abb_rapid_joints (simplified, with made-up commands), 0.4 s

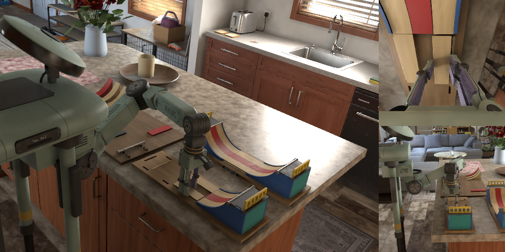R joints -11 112 73 118 63 94 -15, 459 -314 38, 1 0 -100, -99 10 -1, 36. Torso joints 610. Base. Camera -447 -928 837, 73 51 -46, 62 -78 10
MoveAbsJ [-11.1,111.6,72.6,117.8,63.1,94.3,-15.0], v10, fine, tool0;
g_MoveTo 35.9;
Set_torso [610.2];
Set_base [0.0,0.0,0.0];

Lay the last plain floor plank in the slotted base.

MoveAbsJ [-10.7,111.7,72.8,117.8,63.1,94.1,-15.4], v10, fine, tool0;
g_MoveTo 0.2;
Set_base [0.0,0.1,0.0];
